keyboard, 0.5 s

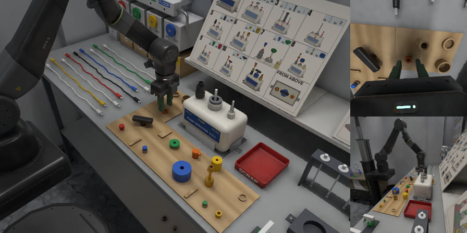R -29 690 881, 0 100 0, 62 0 78, 38. Base. Camera 1510, 1 65 76, 100 -1 0

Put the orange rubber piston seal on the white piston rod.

> f19
